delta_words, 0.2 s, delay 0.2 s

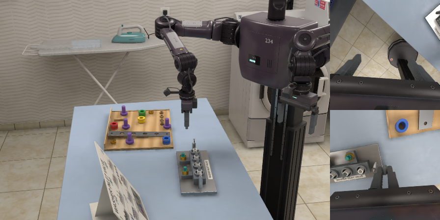R 82 855 1727, 0 100 0, 5 0 100, 11. L 431 664 1316, 0 100 0, -67 0 74, 110. Base. Camera 1861, -1 42 91, 100 2 0

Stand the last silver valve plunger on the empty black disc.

R right 29 down 27 near 83 tipaway 0 close 3 L right 1 down 1 B500500500
